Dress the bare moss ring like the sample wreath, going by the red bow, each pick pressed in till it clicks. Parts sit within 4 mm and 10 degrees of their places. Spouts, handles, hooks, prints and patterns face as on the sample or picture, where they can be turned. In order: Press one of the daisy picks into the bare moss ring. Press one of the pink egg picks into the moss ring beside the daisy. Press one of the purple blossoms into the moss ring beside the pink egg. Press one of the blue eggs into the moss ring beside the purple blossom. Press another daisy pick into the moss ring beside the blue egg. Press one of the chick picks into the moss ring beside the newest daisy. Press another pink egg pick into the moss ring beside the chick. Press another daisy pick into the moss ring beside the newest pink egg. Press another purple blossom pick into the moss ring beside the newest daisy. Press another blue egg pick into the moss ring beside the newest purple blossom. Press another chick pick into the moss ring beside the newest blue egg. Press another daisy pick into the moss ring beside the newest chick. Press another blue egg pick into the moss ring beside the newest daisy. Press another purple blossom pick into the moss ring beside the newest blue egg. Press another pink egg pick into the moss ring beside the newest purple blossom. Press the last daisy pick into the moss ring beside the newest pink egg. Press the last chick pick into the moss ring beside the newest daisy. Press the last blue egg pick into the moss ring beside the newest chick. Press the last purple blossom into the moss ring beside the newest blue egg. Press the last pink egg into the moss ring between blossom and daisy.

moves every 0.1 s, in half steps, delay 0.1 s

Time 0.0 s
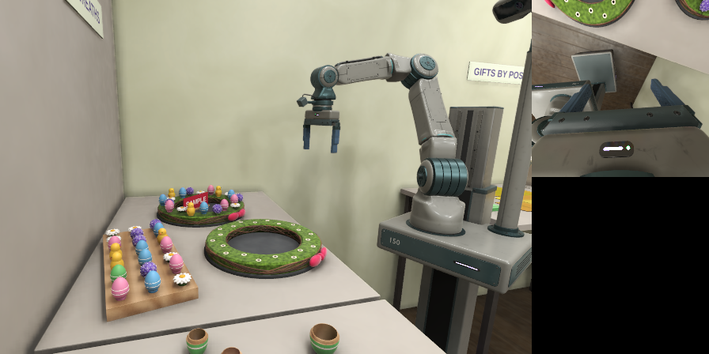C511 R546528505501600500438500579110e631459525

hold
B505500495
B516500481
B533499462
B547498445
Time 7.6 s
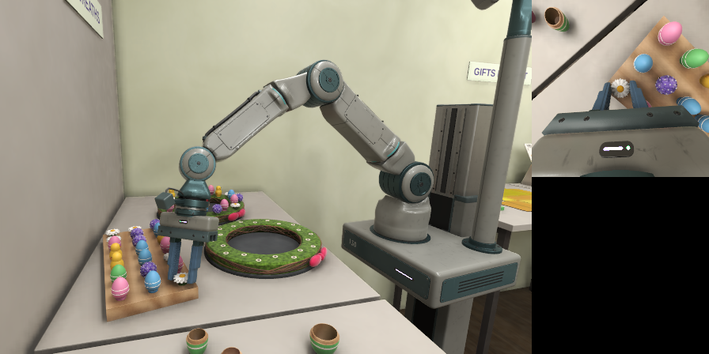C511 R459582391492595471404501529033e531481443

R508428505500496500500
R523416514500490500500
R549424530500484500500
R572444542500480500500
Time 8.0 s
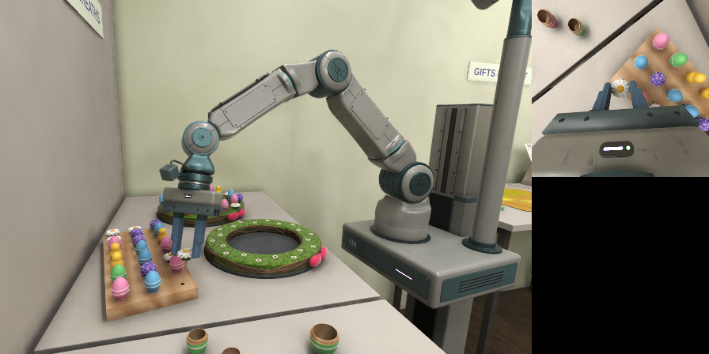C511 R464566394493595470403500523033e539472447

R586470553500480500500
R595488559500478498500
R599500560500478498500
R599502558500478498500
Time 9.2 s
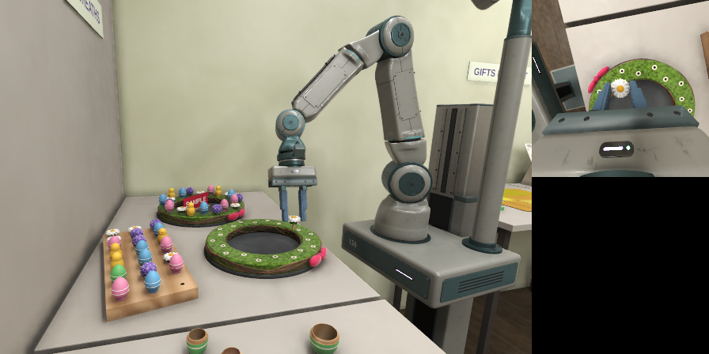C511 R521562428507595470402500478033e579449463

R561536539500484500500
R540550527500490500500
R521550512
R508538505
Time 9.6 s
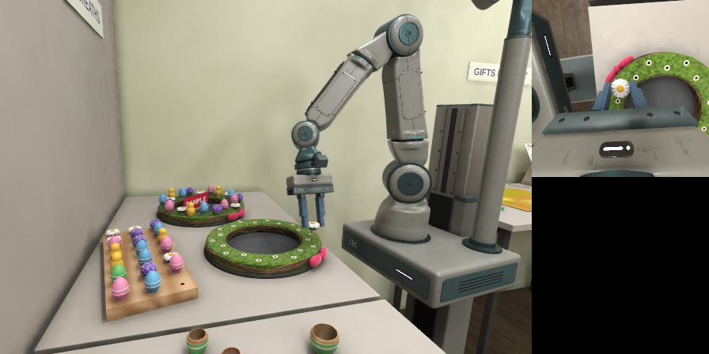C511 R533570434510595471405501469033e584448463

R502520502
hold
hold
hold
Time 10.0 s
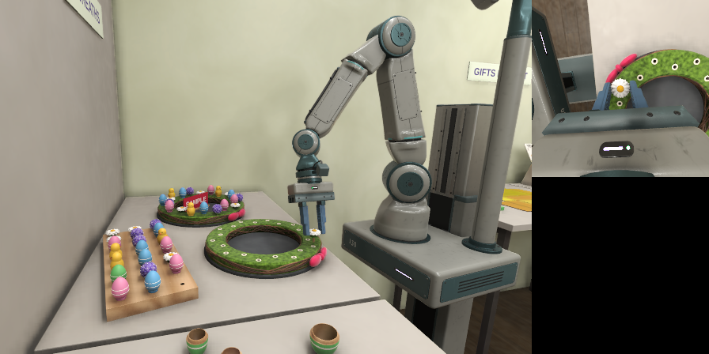C511 R533574435510595471405501469033e580449464

R500506500
R500514500
R500522500
R498522500
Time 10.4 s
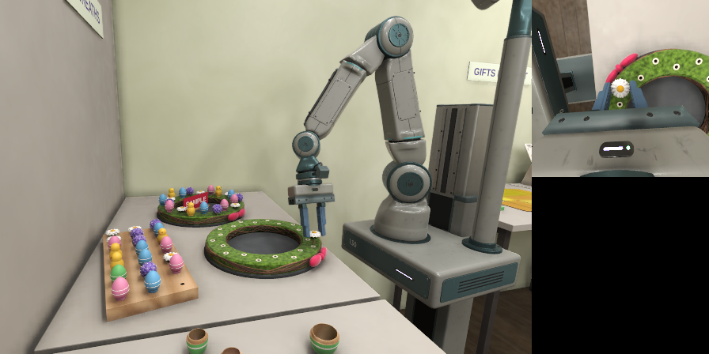C511 R533576435510595471405501469033e579449464

R500516500
hold
hold
hold
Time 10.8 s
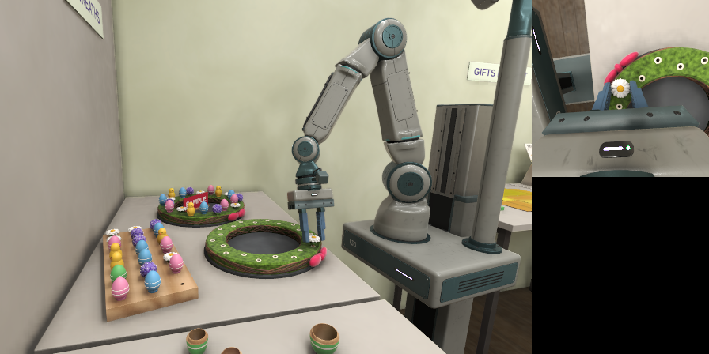C511 R533578435510595471405501469033e575450465

R500510500
R500520500
R500526500
R500524500
R500526500
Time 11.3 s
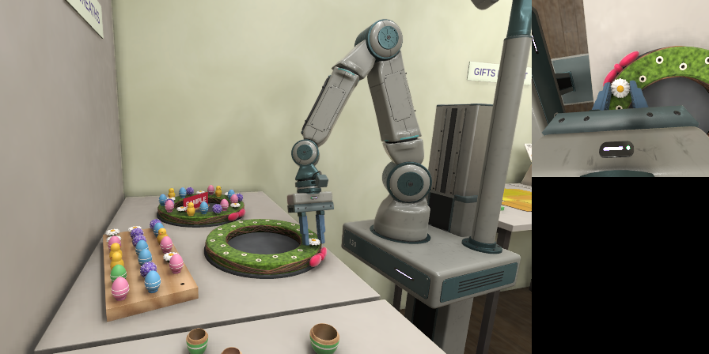C511 R533581435510595471405501469033e573451466

R500526500502498500500
hold
hold
R500510500
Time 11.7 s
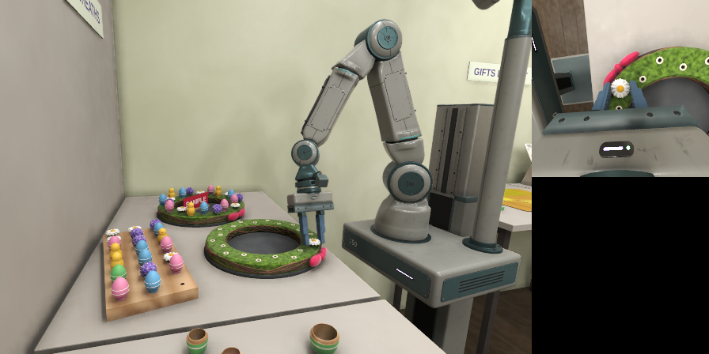C511 R533581435510595471405501468033e572451466

R500496500
R500494500
hold
hold
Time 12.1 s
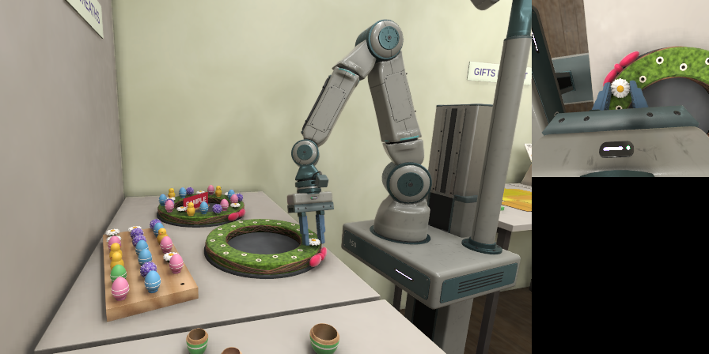C511 R533581435510595471405501468033e573451465

R500494500500500500511
hold
R500496502
hold
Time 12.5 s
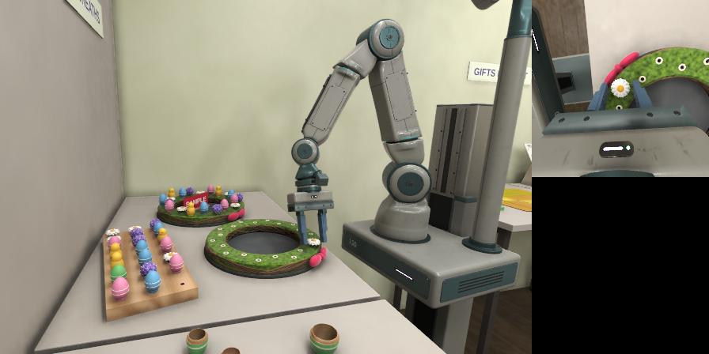C511 R533580435511595471405501468044e574451465

R500496500
R500476500
R500456500
R496444498500504500500
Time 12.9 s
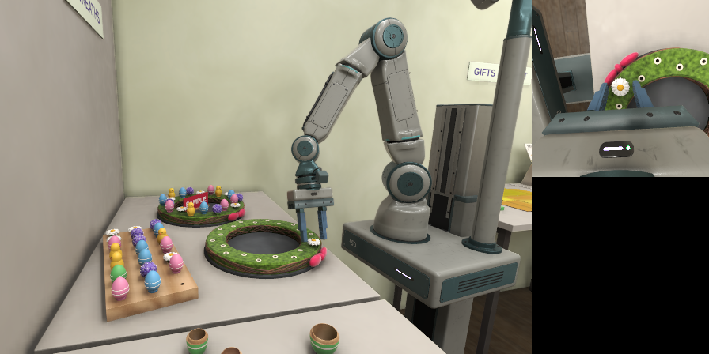C511 R533577435511595471405501468044e576450465

R488446495500508500497
R465466487500514500500
R442486477500520500500
R419500468500528500500
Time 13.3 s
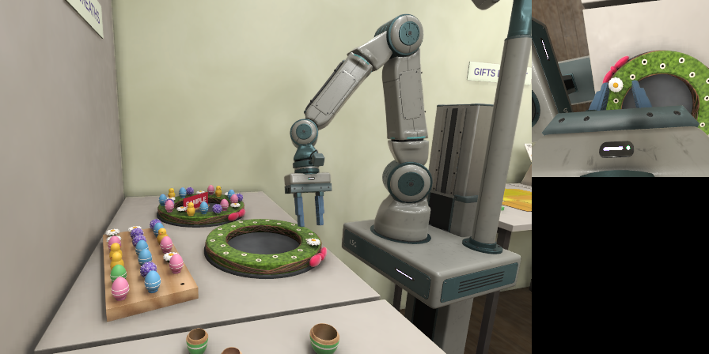C511 R529568433508595471403501475041e584448463

R407502461500532500500
R403500460498532500500
R401500460498532500500
R401500460500534502500
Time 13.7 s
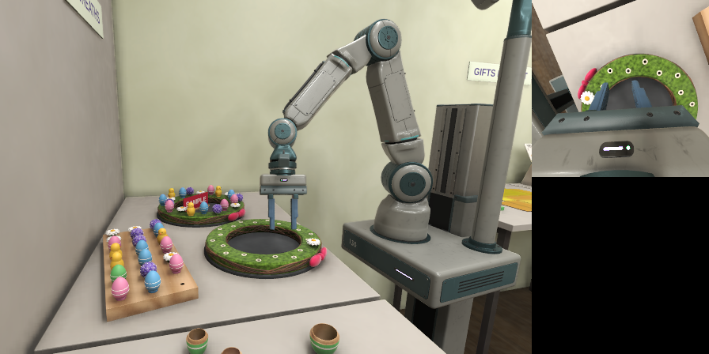C511 R509568426502595469400501497041e571452464

R400500458500534502500
R400500458500532502500
R401500462500532500500
R403500460500534500500
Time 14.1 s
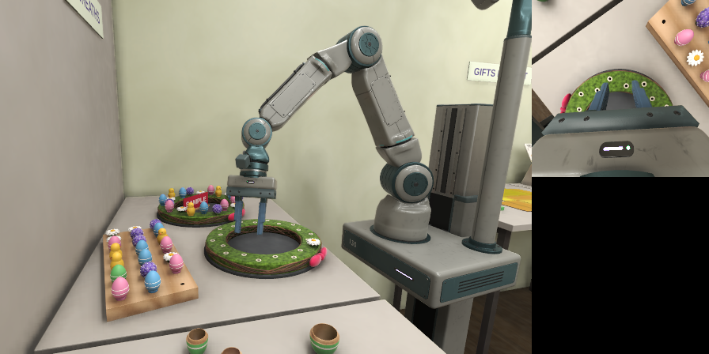C511 R489568417495595470402501520041e558457460

R403500460498534502500
R403500460498532502500
R403502462500532502500
R409508463500530502500
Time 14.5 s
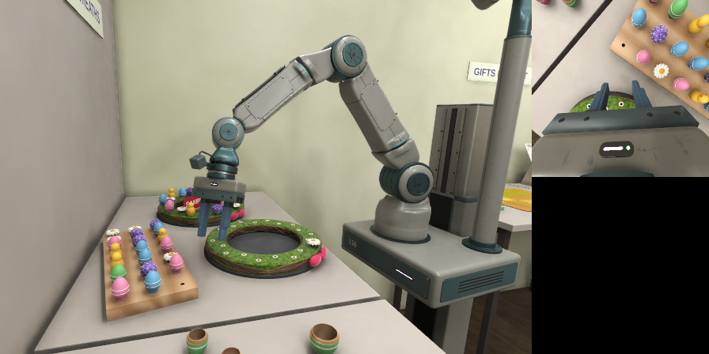C511 R469568409488595472409501542041e547464454

R421514468500528502500
R444518478500520500500
R465518487500514500500
R483512493
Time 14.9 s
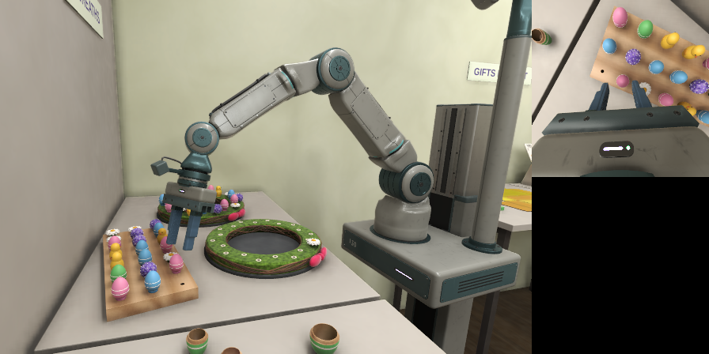C511 R454571404483595475418500557041e538473446

hold
hold
hold
hold
R500526500
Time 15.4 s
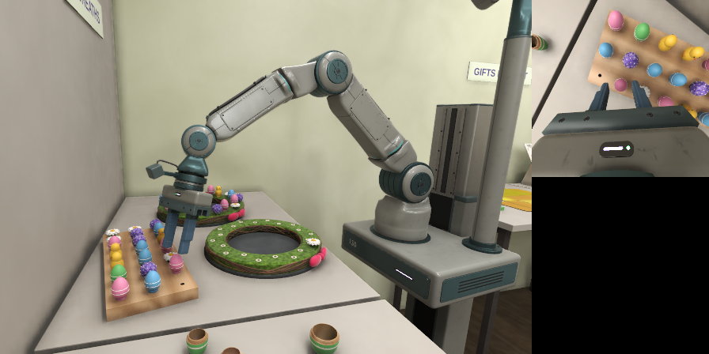C511 R453572403482595476419500559041e536475444

R502550500
R502556500
R500538500
R500518502
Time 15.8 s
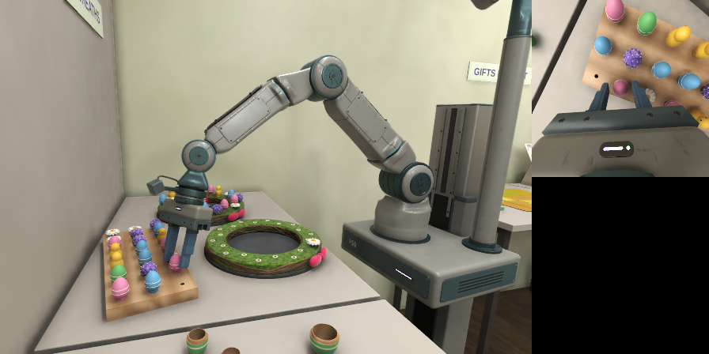C511 R453580403482595476419500559041e533478444

hold
R500500500
R500500500500500500473
R500500500
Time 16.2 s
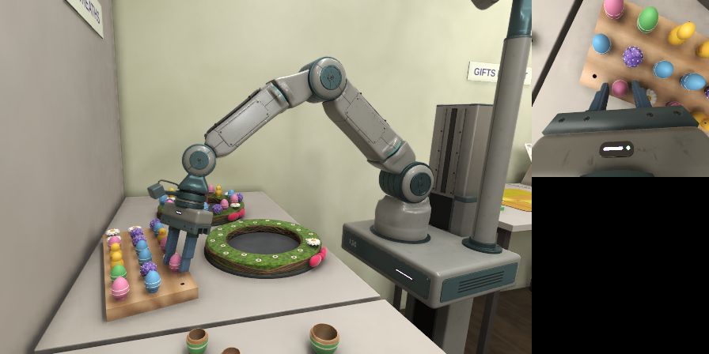C511 R453582403482595475419500559041e533479444

hold
hold
R500496500
R500478500
R502454500
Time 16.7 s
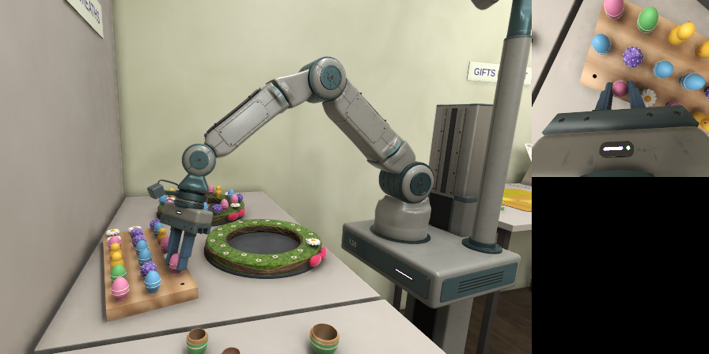C511 R453580403482595476419500559027e533478444

R512428505500494500500
R525414514500486500500
R551422530500476500500
R574444542500470500500
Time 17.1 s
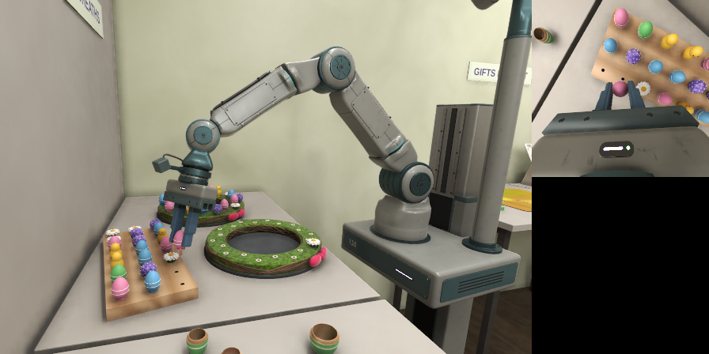C511 R458565406484595474414500551027e541469449

R592470551500466500500
R601488554500464498500
R603500558500464498500e563458537
R605502558500466498500
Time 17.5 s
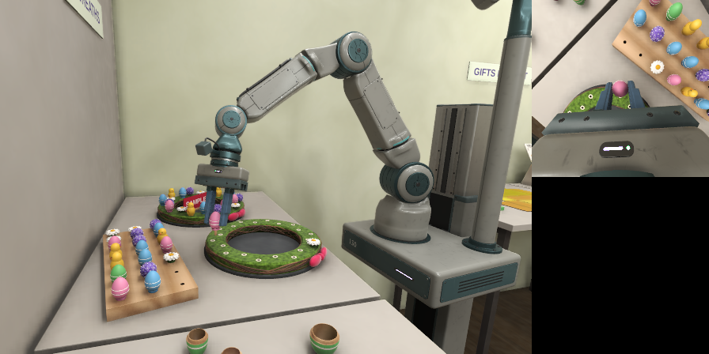C511 R475561415490595471405500532027e551461456

R605502558500466500500
R605500560500464500500
R605500560500464498500
R605500558502466498500
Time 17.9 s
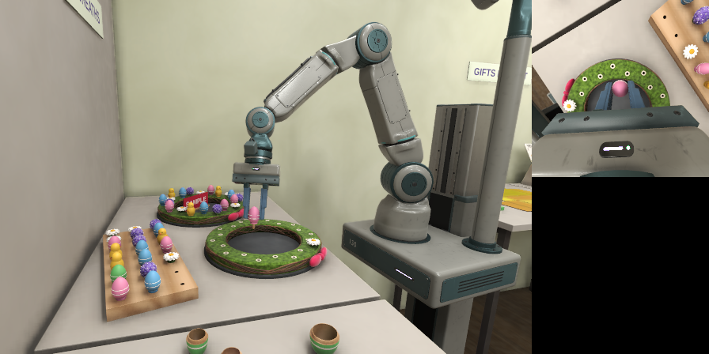C511 R497561427497595469400499508027e565454463

R605500558502466498500
R605502558500464498500
R597508557500464498500
R586516549500468498500
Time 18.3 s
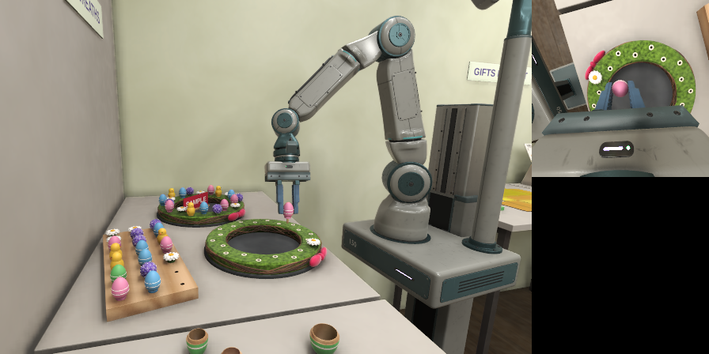C511 R521562440506595469402500480027e583449464

R565534537502476500500
R544550525502484500500
R523550514
R509538507
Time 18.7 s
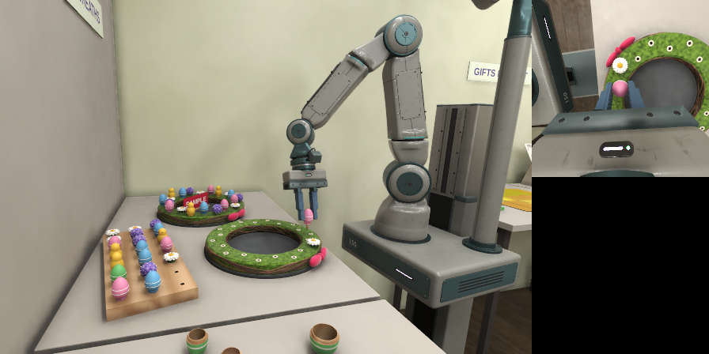C511 R531570445510595471405501468027e583449465

R502520502500500500500
hold
hold
R500500500
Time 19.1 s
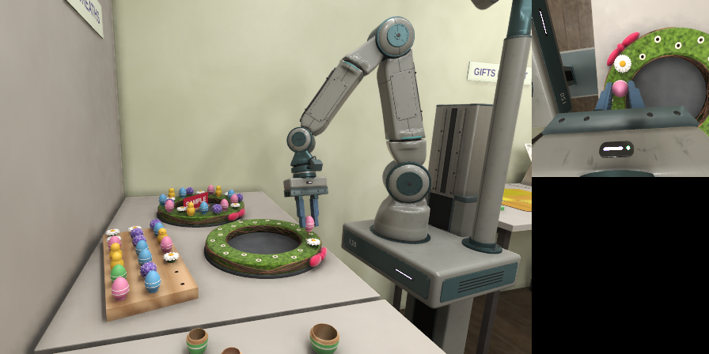C511 R531573446510595471405501468027e581449466

hold
R500508500
R500516500
R500522500
R500522500
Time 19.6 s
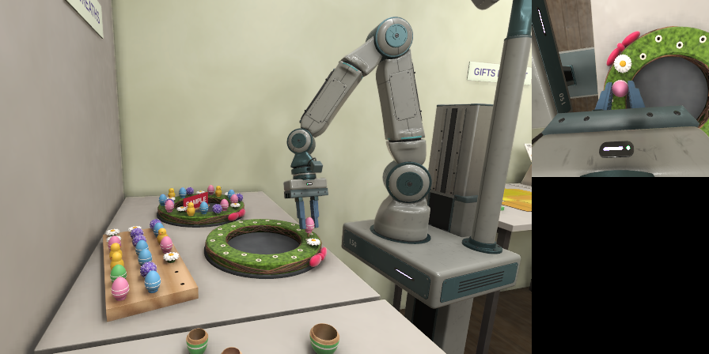C511 R531574446511595471405501468027e579449466

R502514500
hold
R500500500
hold
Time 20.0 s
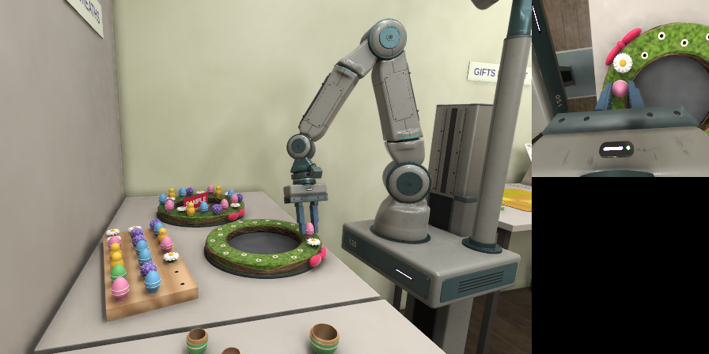C511 R531578446510595471405500468027e576450467

R500502500
R500510500
R500520500
R500526500
R500524500
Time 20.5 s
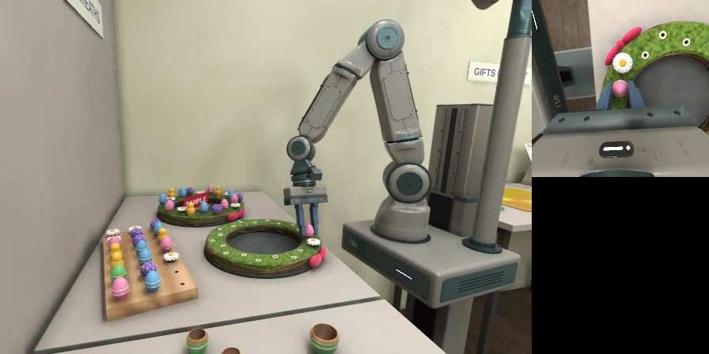C511 R531579446510595471405500468027e574451467

R500526500
hold
hold
hold
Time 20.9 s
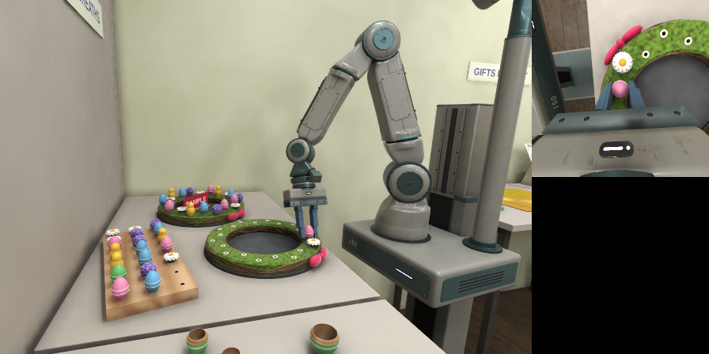C511 R531580446510595470405500468027e573451468

R500508500
R500496500
R500494500
hold
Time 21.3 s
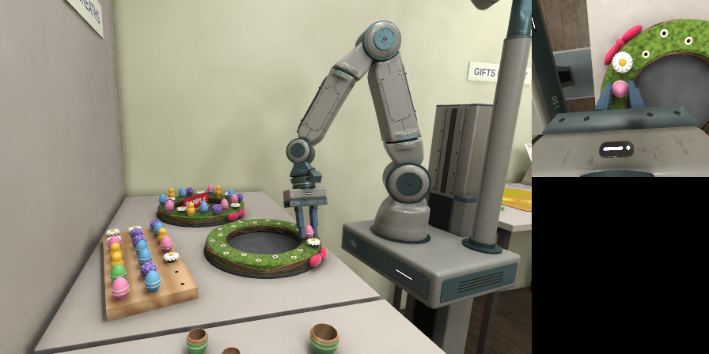C511 R531580446510595471405500468027e573451468

hold
R500494500500500500511
hold
hold
hold
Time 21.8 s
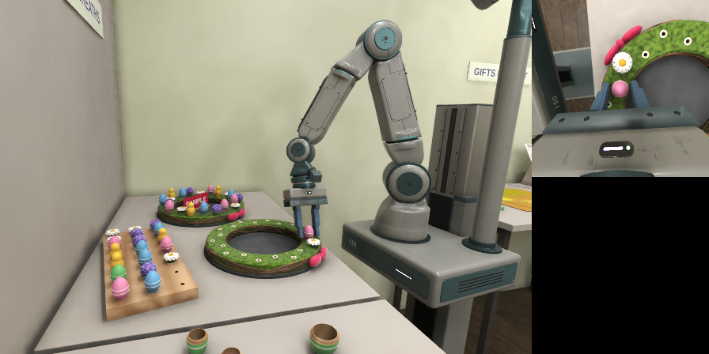C511 R531580446510595471405500468038e574451468

R500488502
R500466500
R498448498
R494444496500502500500
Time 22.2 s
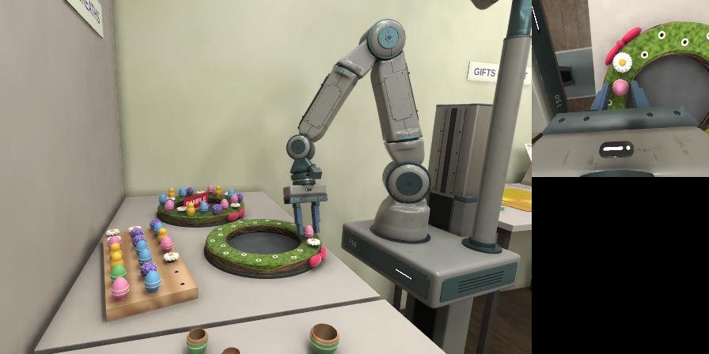C511 R531577446510595471405500468038e577450467

R479456488500506500505
R454478474500512500500
R431496459500516498500
R412502451500520498500
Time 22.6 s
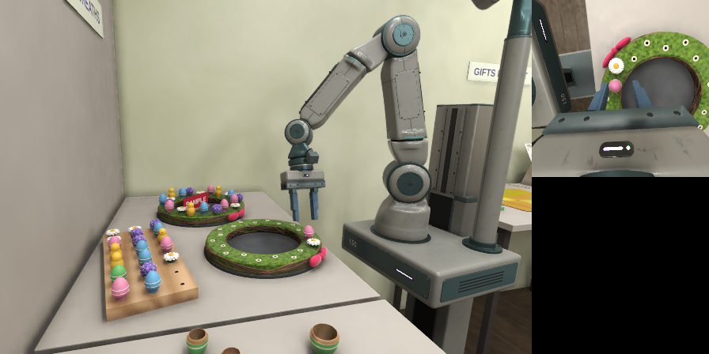C511 R527568443509595471404500472043e582449465

R404500447498522500500
R401500446498522502500
R399500446500522502500
R399500444500522500500
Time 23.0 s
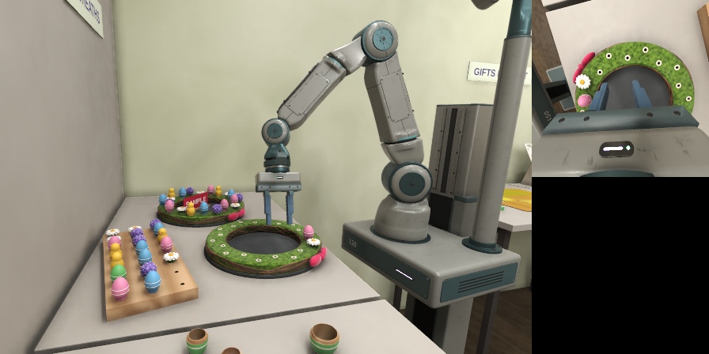C511 R508568433505595469401501486043e568453465

R401500444500522500500
R401500446498522502500
R401500446500522502500
R401500446500522502500
